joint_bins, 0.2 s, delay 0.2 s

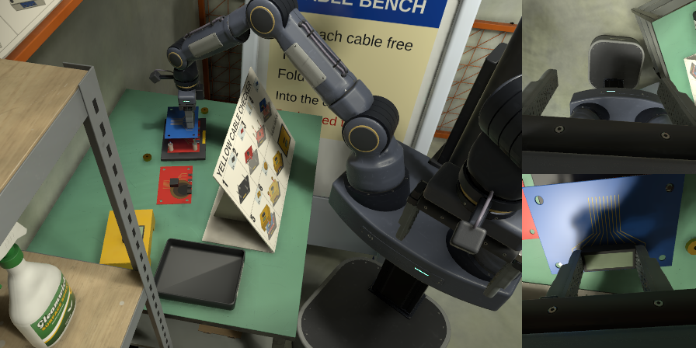R joints 74 35 -4 72 -2 54 -32, 174 -715 97, 0 0 -100, -70 -71 0, 55. L joints -32 25 3 55 -19 111 30, 437 90 510, 0 0 -100, 0 -100 0, 110. Torso joints 577. Base. Camera 828 98 987, -52 -42 -74, -66 75 4

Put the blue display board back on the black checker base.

128 129 128 128 128 127 128 104 128 128 128 128 128 128 128 255 128 128 128 128
